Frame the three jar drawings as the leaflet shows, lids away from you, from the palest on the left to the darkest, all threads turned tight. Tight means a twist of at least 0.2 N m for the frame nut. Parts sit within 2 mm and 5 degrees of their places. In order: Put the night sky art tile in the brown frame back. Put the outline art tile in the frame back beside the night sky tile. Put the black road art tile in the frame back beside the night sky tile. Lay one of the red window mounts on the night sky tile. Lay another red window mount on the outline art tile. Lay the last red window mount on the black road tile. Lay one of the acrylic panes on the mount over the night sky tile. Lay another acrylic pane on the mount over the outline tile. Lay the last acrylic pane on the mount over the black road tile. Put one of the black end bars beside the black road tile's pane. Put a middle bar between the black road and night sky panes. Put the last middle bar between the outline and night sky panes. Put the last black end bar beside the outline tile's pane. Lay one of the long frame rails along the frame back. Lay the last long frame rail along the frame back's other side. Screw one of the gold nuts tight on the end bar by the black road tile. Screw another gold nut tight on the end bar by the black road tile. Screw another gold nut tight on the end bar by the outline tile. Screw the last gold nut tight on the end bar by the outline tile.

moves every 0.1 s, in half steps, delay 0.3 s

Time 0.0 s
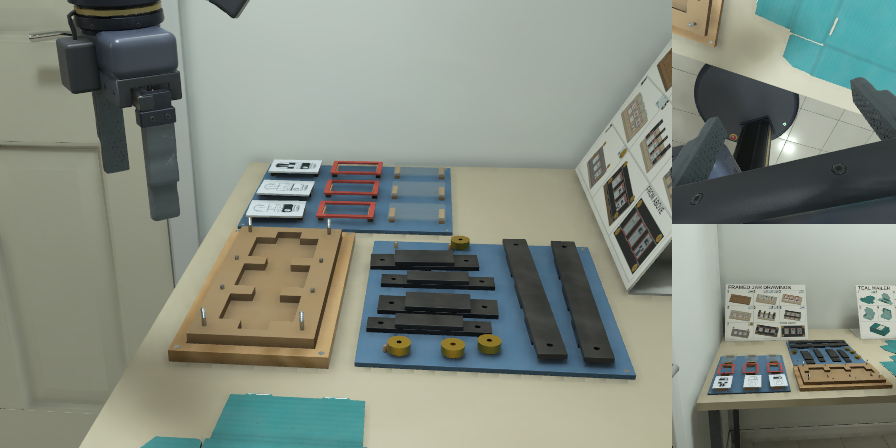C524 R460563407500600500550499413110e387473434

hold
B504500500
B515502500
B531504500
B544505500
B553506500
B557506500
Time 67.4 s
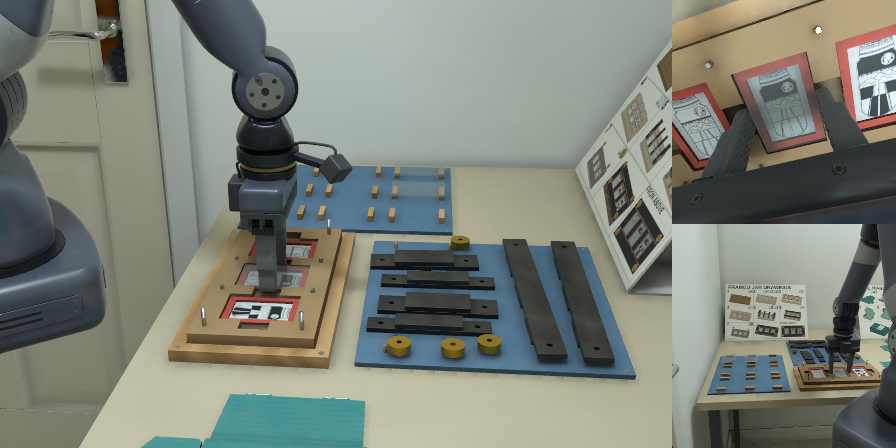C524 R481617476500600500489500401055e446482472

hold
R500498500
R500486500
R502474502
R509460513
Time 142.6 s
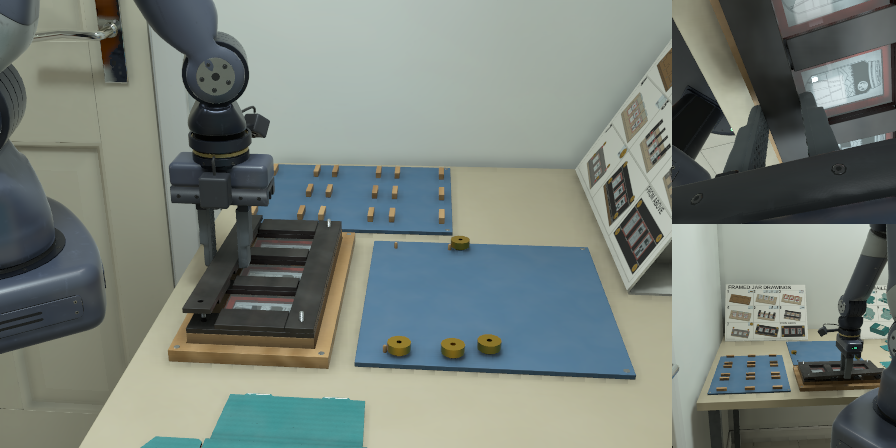C524 R467613477500600500599500488030e435477473

R500506500
R500508500
R500512500
R500516500
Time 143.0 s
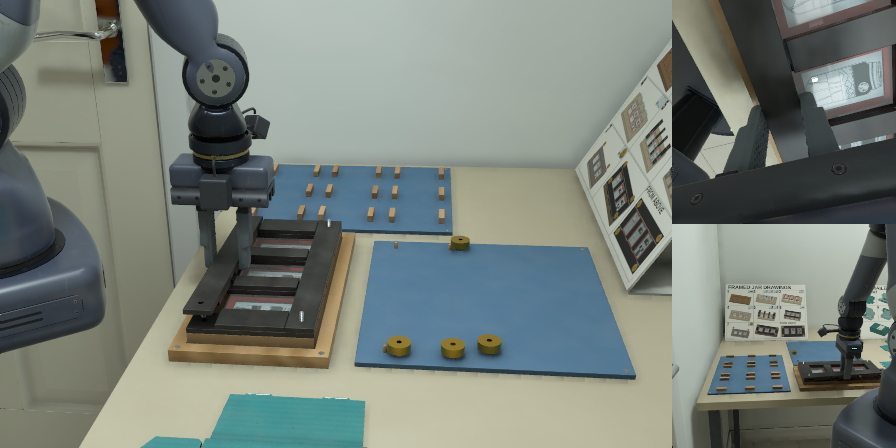C524 R467614477500600500599500488030e436477473

R500518500
hold
hold
hold
R500498498
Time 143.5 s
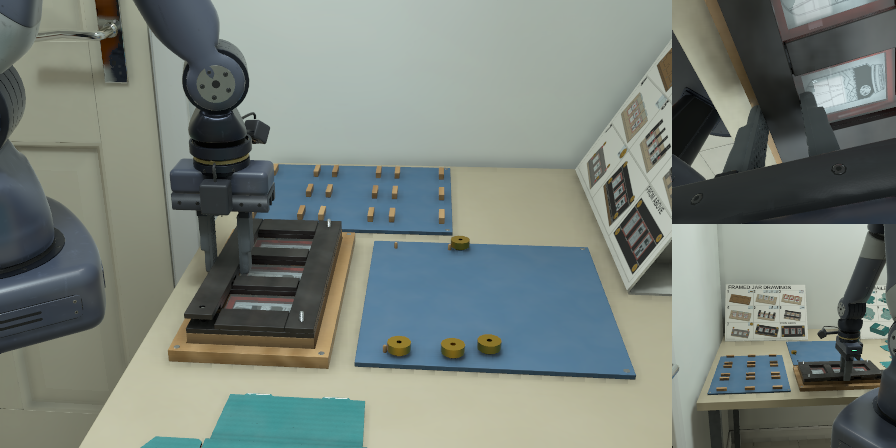C524 R467616477500600500599500489030e438478473

R500496498
hold
hold
R500500500
R500502500500500500510
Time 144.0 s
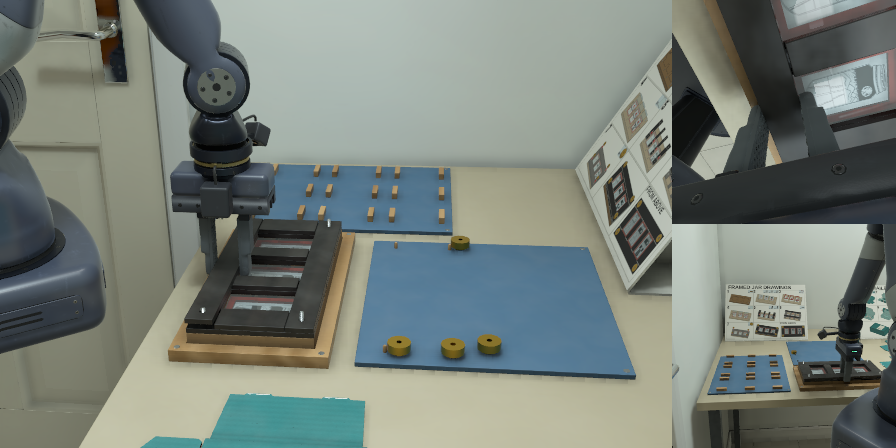C524 R467616477500600500599500488030e438478473

R500502500500500500507
hold
hold
hold
R498494498
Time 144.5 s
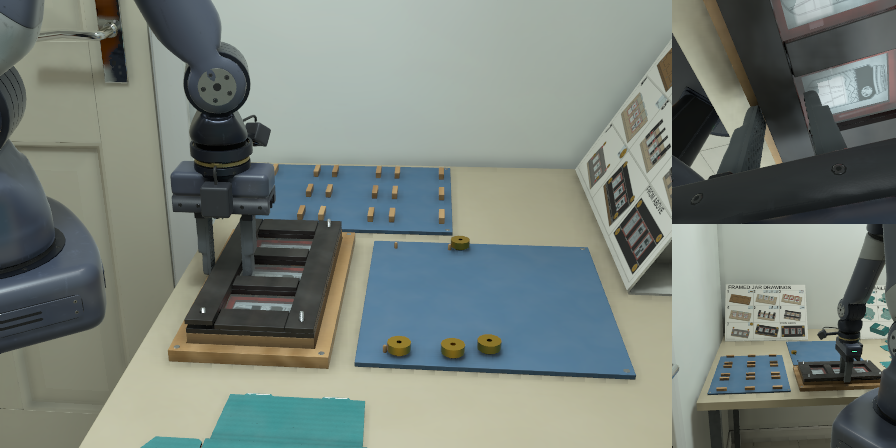C524 R467616477500600500599500488037e439478473

R498490498
R500492500
hold
hold
R500500498500500500487
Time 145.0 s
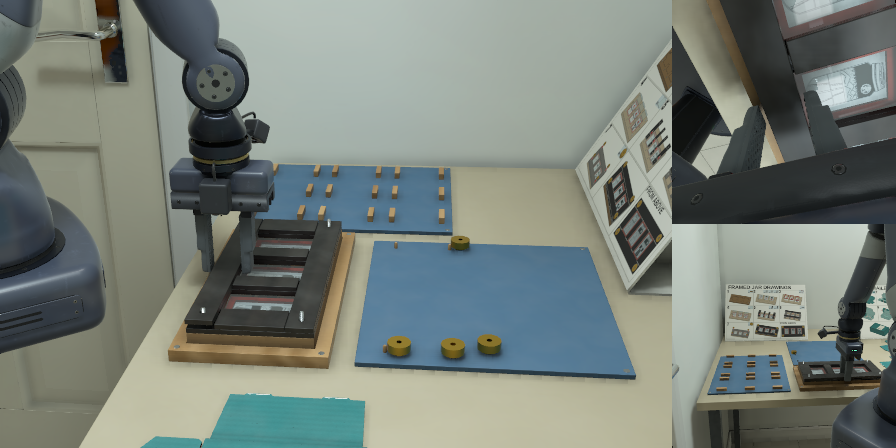C524 R467615477500600500599500488037e437478473

hold
hold
hold
hold
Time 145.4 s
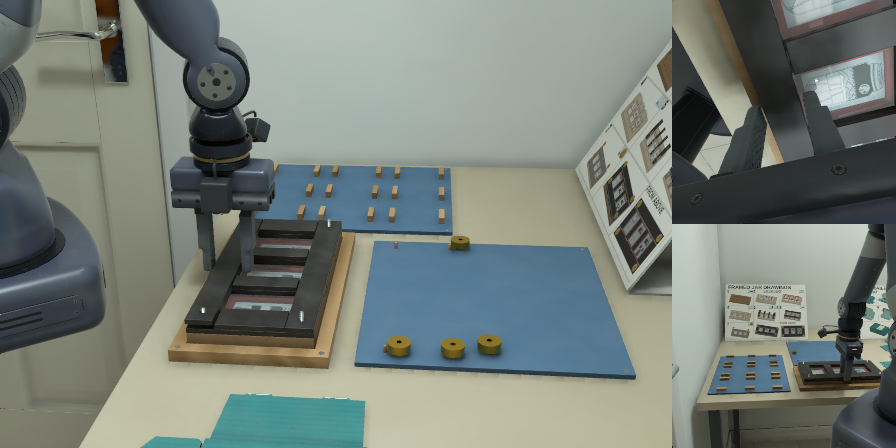C524 R467615477500600500599500488030e437478473

R498500500500500500493
R498500500500500500504
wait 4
R500498500
R500496500
hold
hold
R500502498
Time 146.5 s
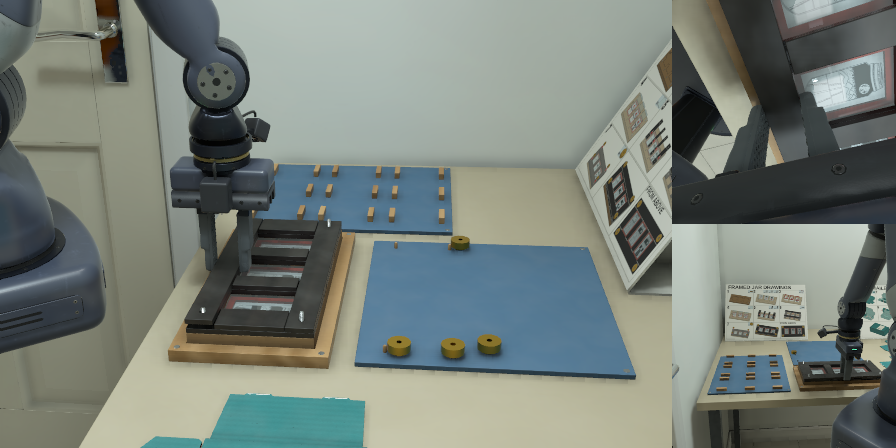C524 R467615477500600500599500488030e437478473

R500504498
R500504500
R500504500
hold
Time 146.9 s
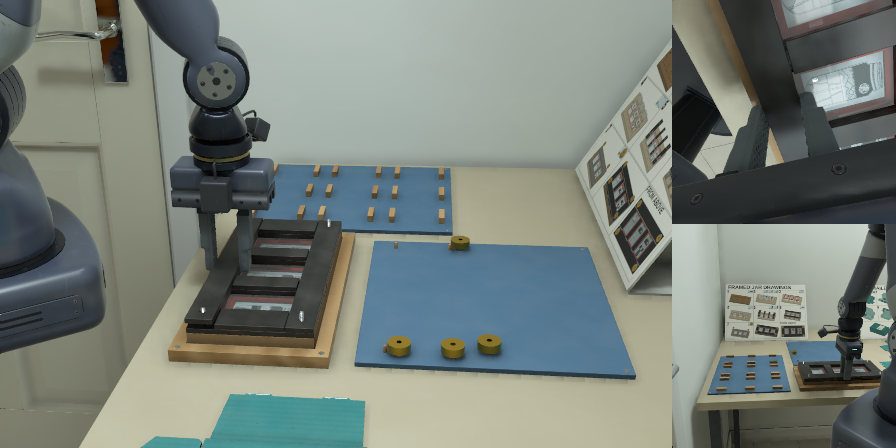C524 R467615477500600500599500488030e437478473

hold
R500500500
R500496500
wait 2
R500500500
R500504500
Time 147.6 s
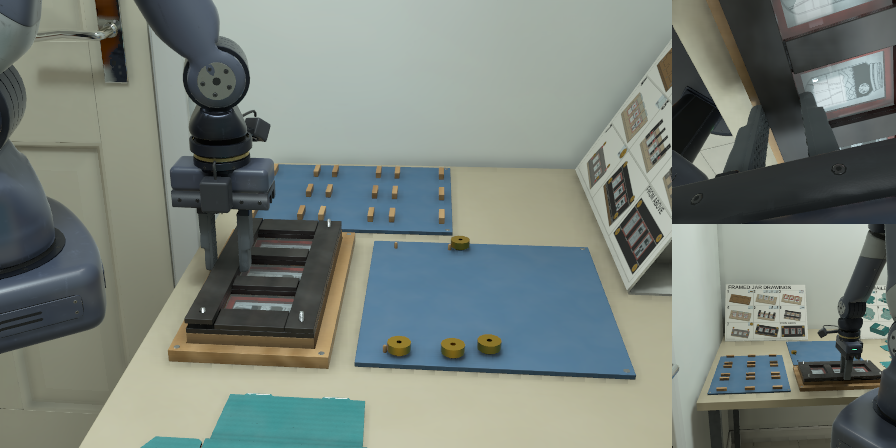C524 R467614477500600500599500488030e437478473

R500506498
R500504498
hold
R500502498
hold
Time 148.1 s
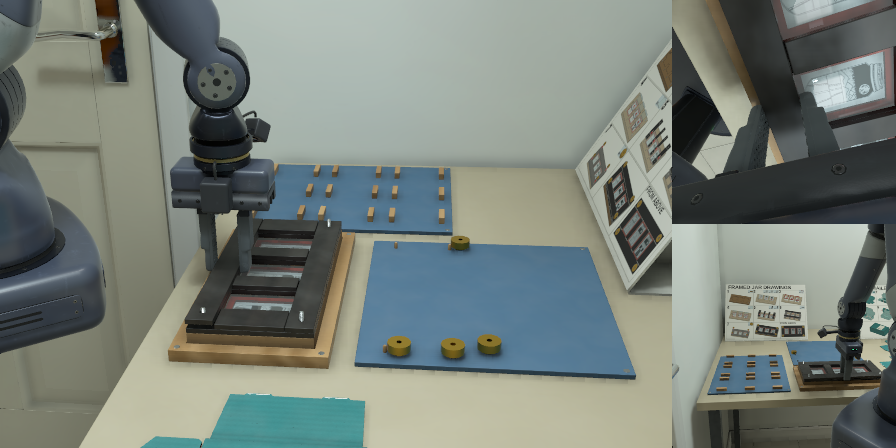C524 R467615477500600500599500489030e438478473

hold
R500500500500500500510
R500500500500500500509
hold
hold
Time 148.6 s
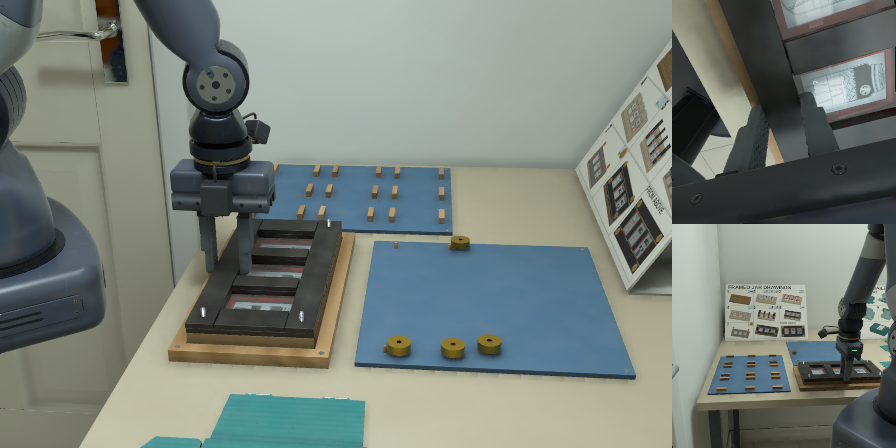C524 R467615477500600500599500488030e438478473

R500498498
R500486498
R502474498500498500500
R515462491500488500500
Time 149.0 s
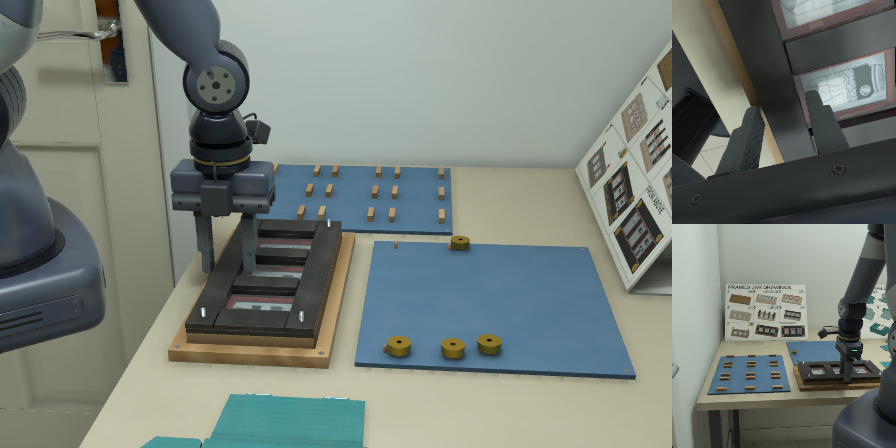C524 R467615477500600500599500488039e438478473

R533456479500476500496
R560468462500468500500
R581486447500464500500
R592498439500462500500
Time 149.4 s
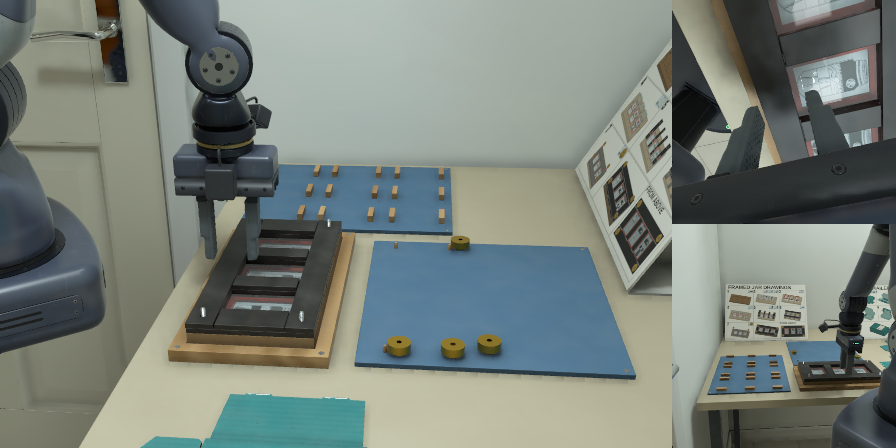C524 R470609476500600500600500495039e433476472

R594500439500464500500
R596500438500462500500
R594500441500462498500
R594500439500462498500
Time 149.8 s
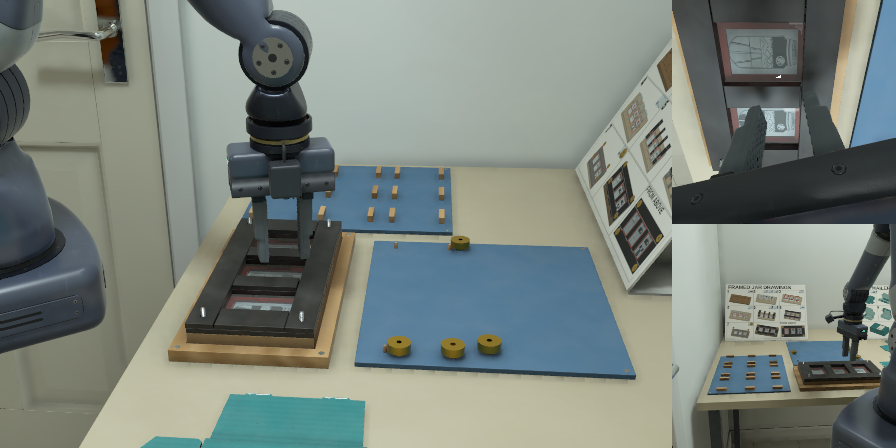C524 R490606463500600501597500525035e441479466

R594502439500462498500
R592504441500462498500
R589506444500462498500
R574512453498462498500
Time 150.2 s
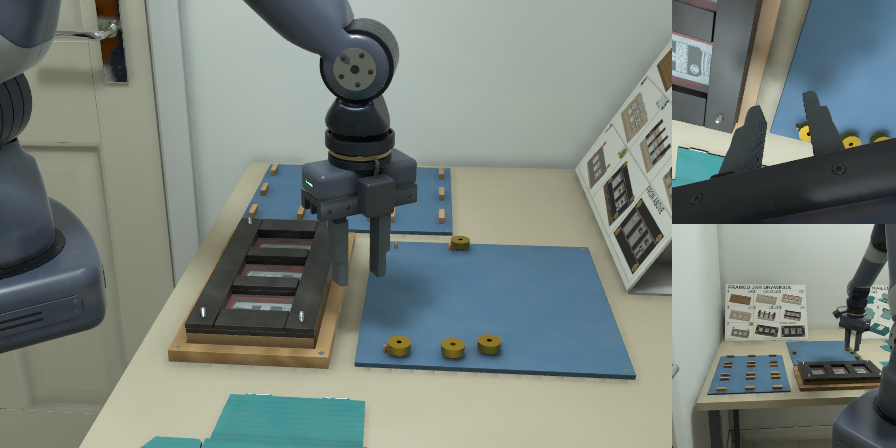C524 R508606451500600501588500548035e450485461

R556518464500464500500
R533520479500466500500
R515518491500472498500
R504510499500484498500
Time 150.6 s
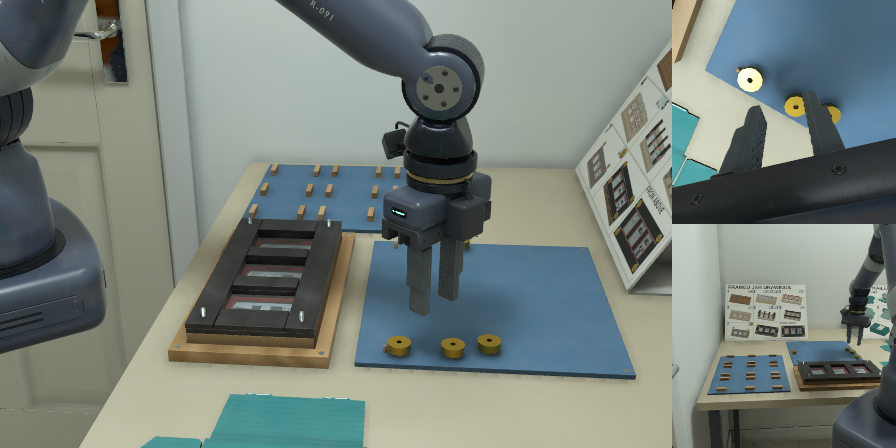C524 R526608440500600500570500571035e462495455

hold
hold
hold
R498500500500508500500
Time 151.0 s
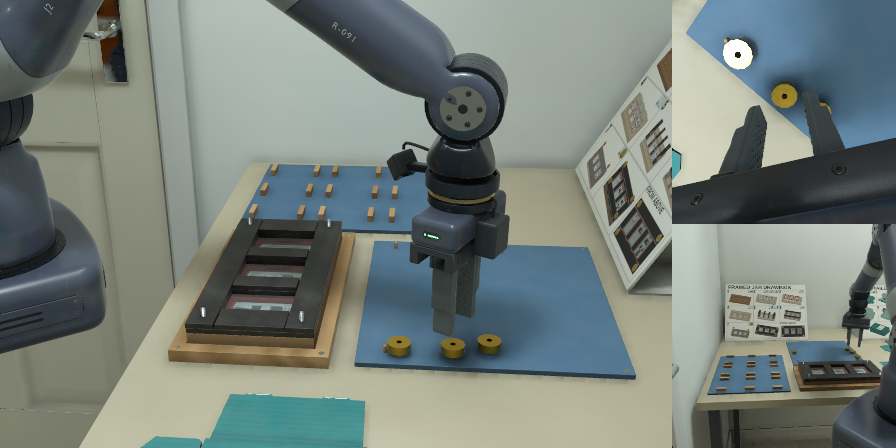C524 R529611438500600500557500582035e466500453

R498500500500518500500
R498502500500526500500
R498502500500534500500
R498504500500538500500
R498506500500538500500
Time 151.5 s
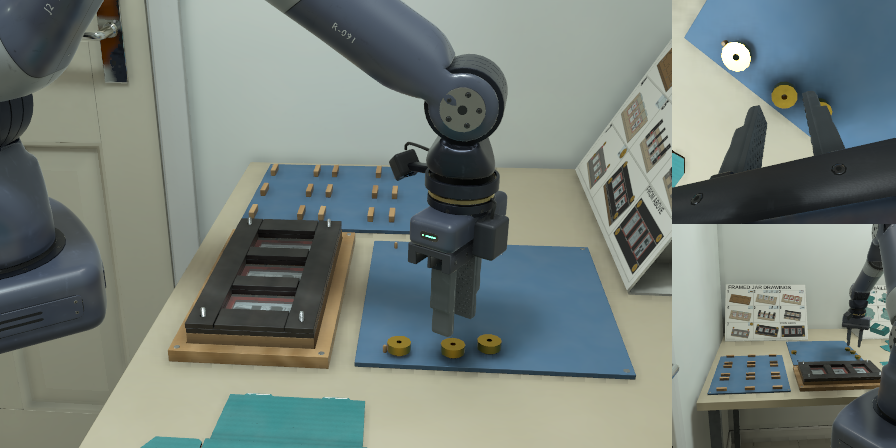C524 R529612438500600500565500576035e466500453

R498510500498538500500
R498510500498538500500
R498510500500536500500
R498510500500536498500
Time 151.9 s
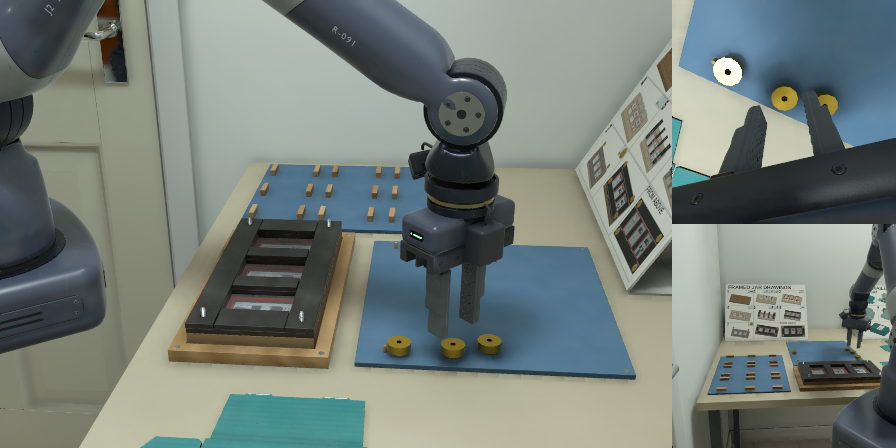C524 R529613438500600501581500559035e467500452

R500510500500538498500
R498508500500538500500
R498506498500538500500
R500506500500538500500
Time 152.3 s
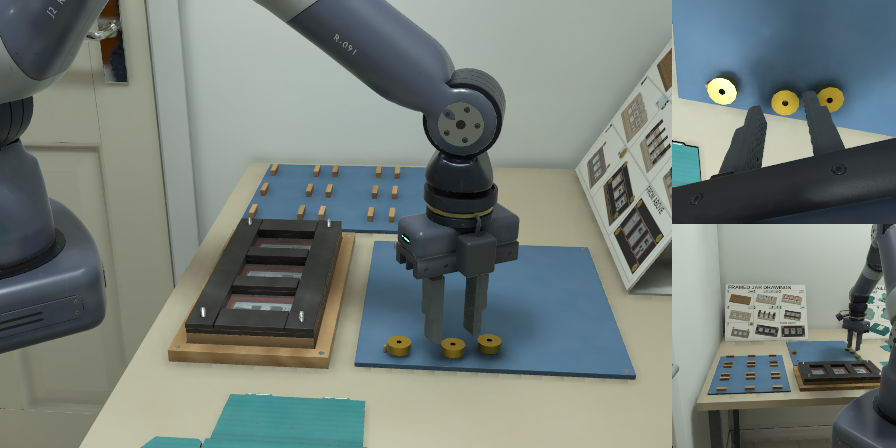C524 R529616438500600500595500530035e468501452

R500504500500538500500
R498504500500536500500
R498504500500536500500
R498506500500538500500
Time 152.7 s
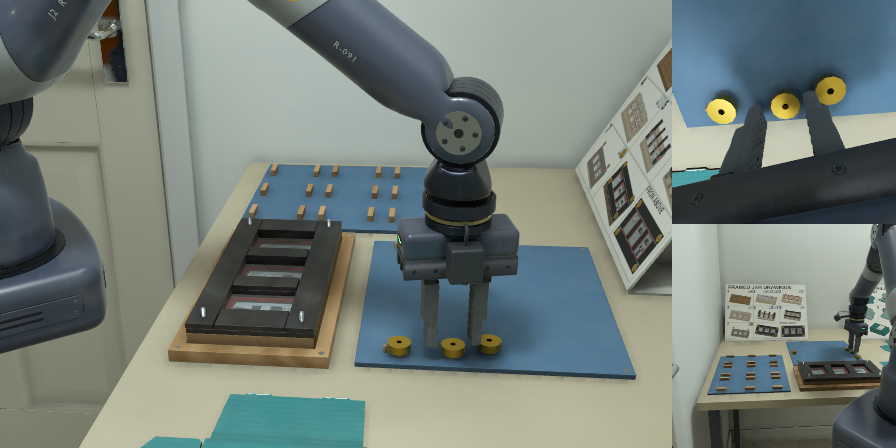C524 R529617438500600500600500502035e468502452

R500506500500538500500
R498504500500538500500
R498502500500536500500
R498502500500538500500
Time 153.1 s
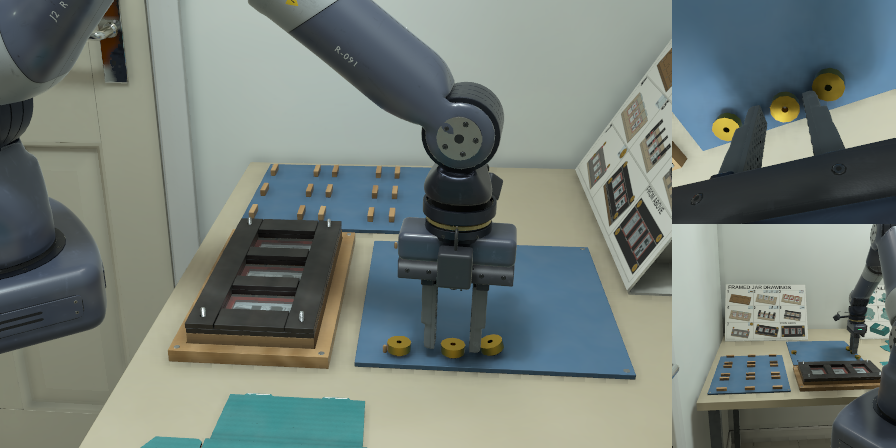C524 R529619438500600500596500474035e469503452

R498504500500538500500
R498502500498538500500
R498500500498536500500
R500500500500534500500
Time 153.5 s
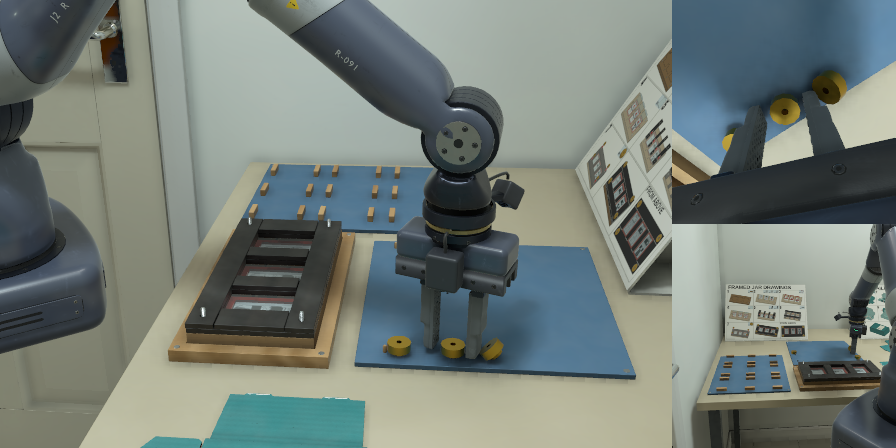C524 R529619438500600500587500451035e469503452

R500500500500528500500
R498500500500522500500
R498500500500512500500
hold
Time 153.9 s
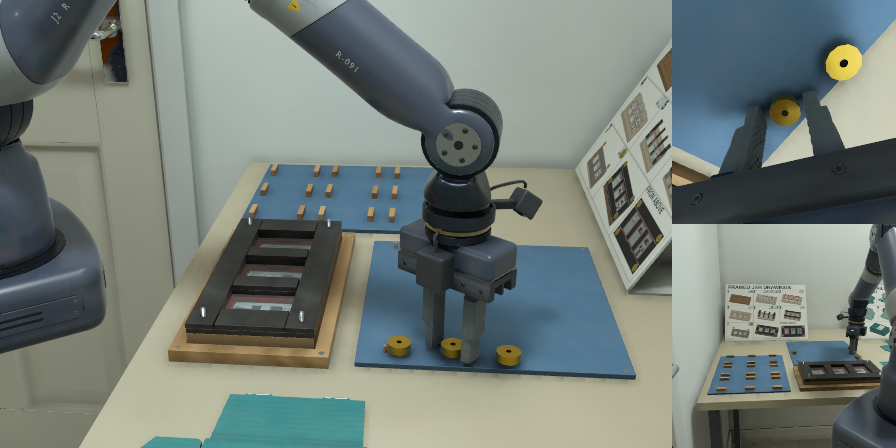C524 R529620438500600500570500429035e469503452

hold
hold
R498498500500500500487
hold
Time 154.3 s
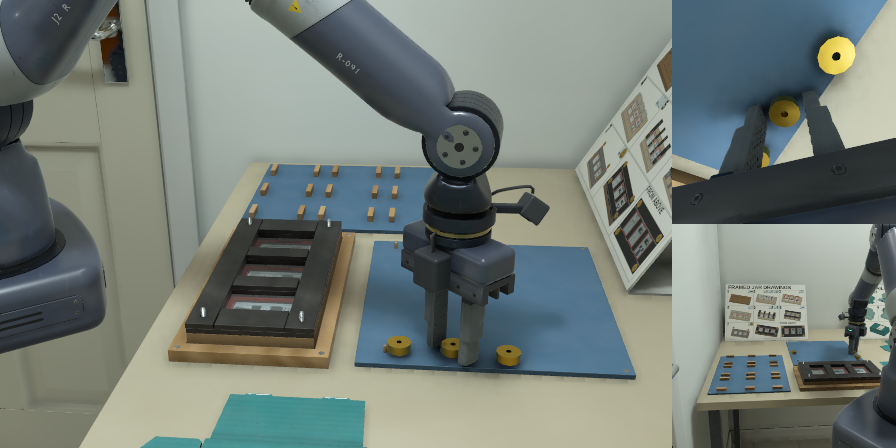C524 R529620438500600500562500422035e470504452

hold
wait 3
R500492500
R500480500
R496460501
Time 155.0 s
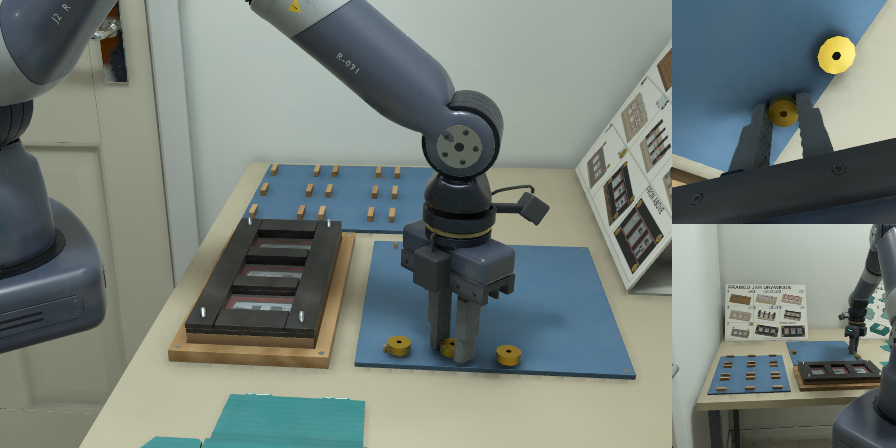C524 R529620438500600500562500422024e470504452

R490436500
R474426503500494500500
R450434506500482500500
R427454510500470500500
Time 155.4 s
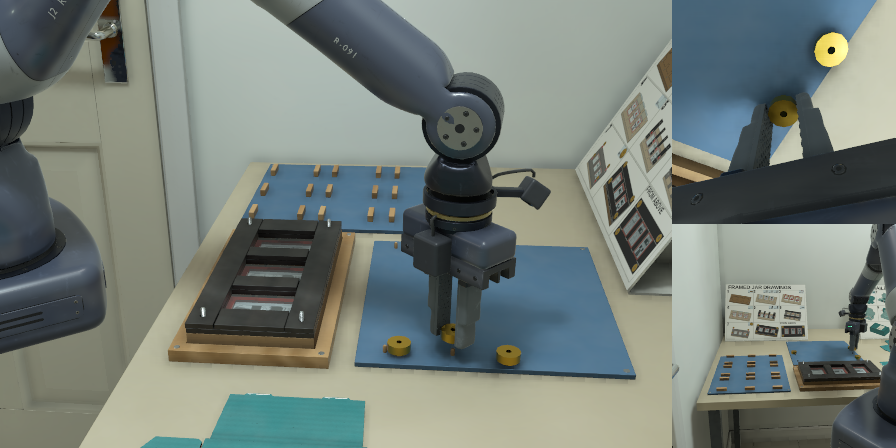C524 R528612438500600500562500422024e466499453

R405476513500464500500
R391492513502462500500
R389498514502462500500
R391498513500462502500
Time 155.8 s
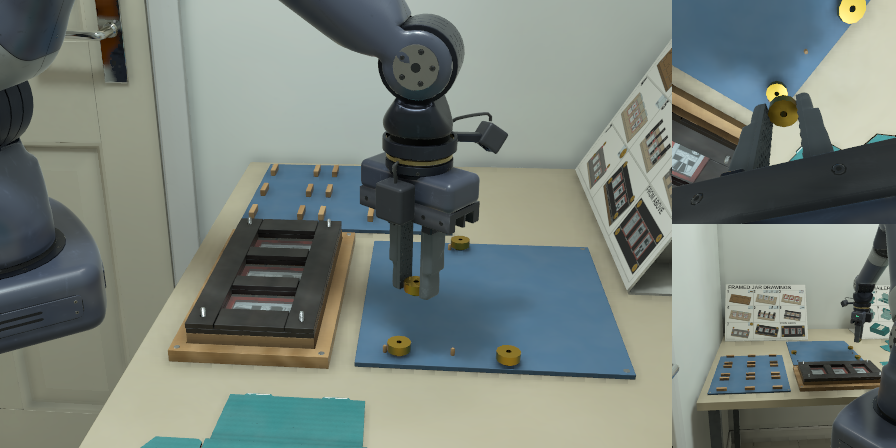C524 R517602440500600500574500433024e456490455

R387498516498462502500
R391500515500464500500
R392498513500462500500
R404498511500462502500
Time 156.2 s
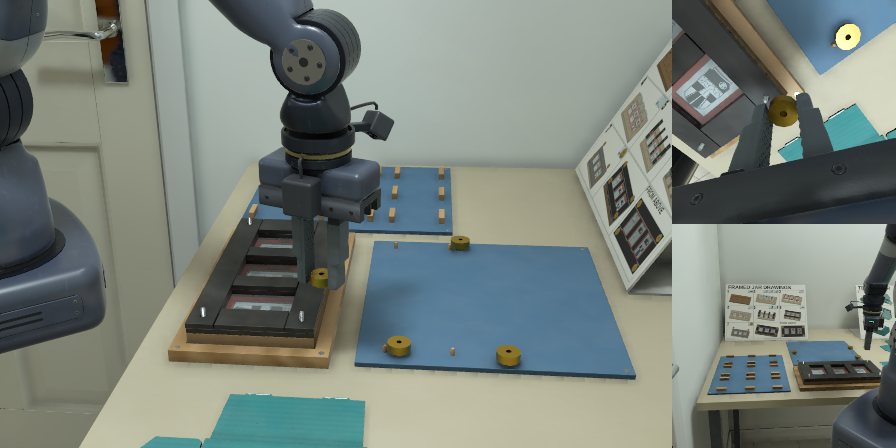C524 R490602443500600500592500460024e438479458

R421498512500462502500
R442500507500464500500
R464500505500468500500
R482500502500478502500
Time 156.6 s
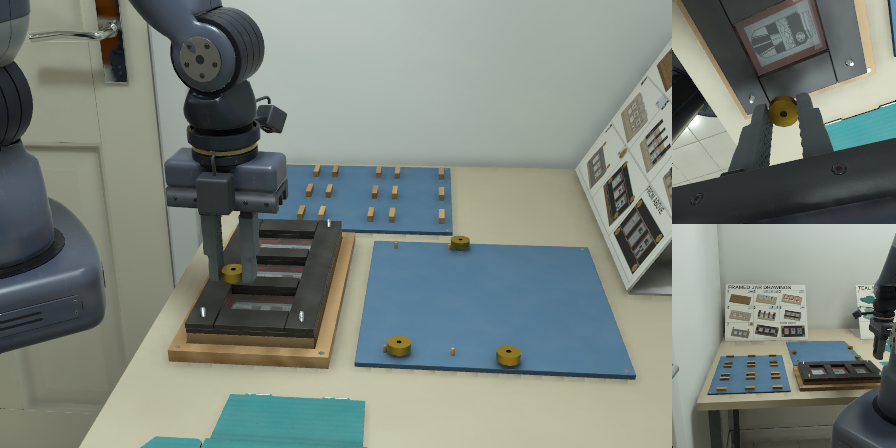C524 R471602446500600500599500483024e427474460

R494500501500488502500
hold
R500498500
hold
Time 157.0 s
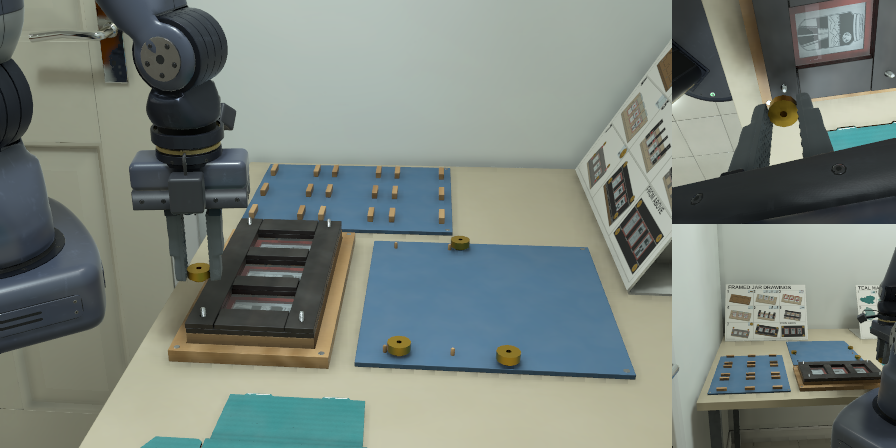C524 R464602447500600500600500505024e421473461

R500504500
R500514500
R500524500
R500534500500502500500
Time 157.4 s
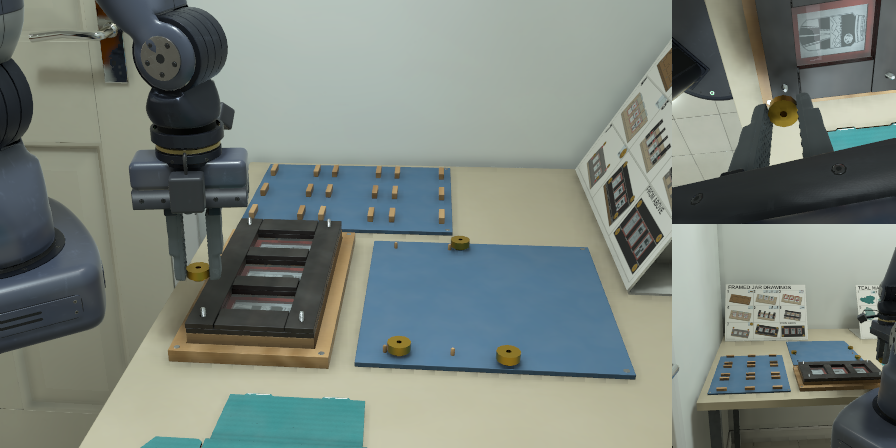C524 R464602447500600500600500505024e421473461

R500534500
R498528500
R498518500
R500514500
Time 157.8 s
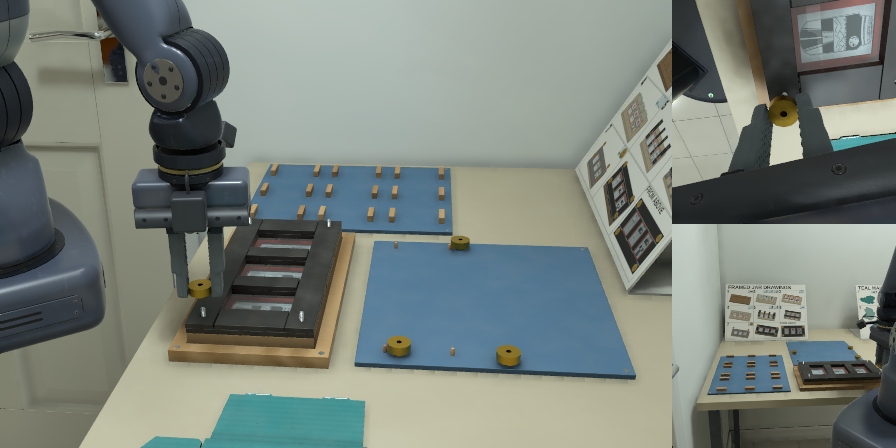C524 R464609447500600500600500504024e428475459

R500510500
hold
hold
R500502500500524500500
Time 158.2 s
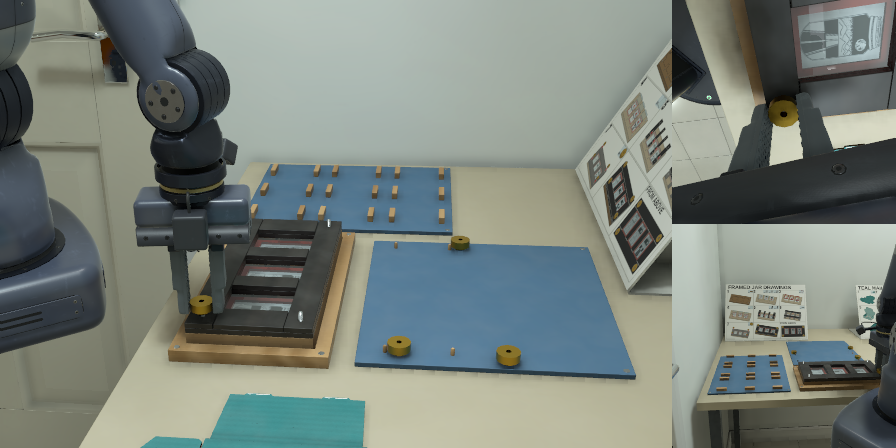C524 R464612447500600500600500504024e432476458

R500502500500550500500
R500502500500576500500
R500502500500598500500
R500502500500608500500
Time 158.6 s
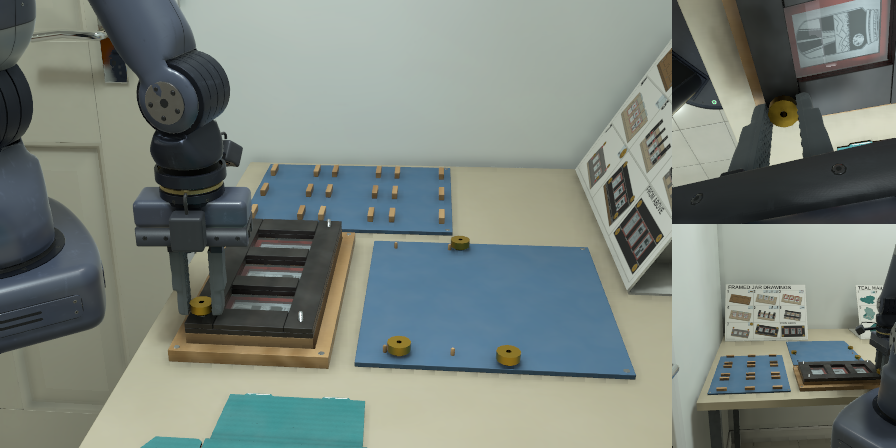C524 R464612447500600500600500492024e432476458

R500502500500610500500
R500502500498610500500
R500502500498608500500
R500502498500608500500
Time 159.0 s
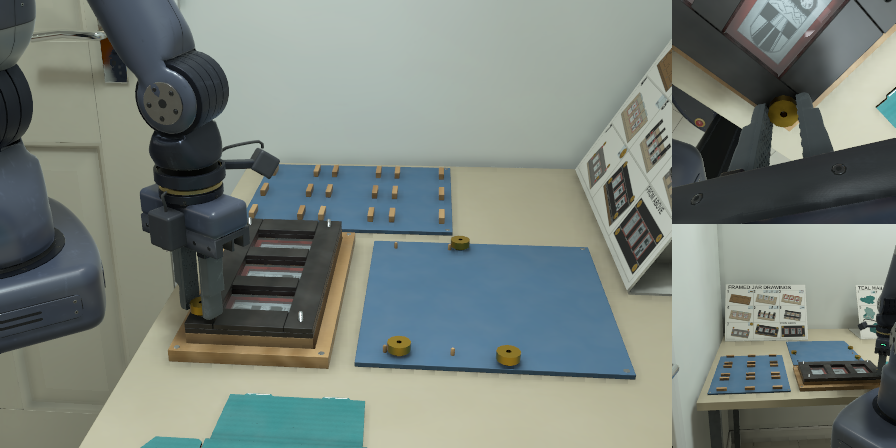C524 R464612447500600500570500429024e432476457

R500502498500610500500
R502502498500610500500
R502502498500608500500
R502500498500610500500
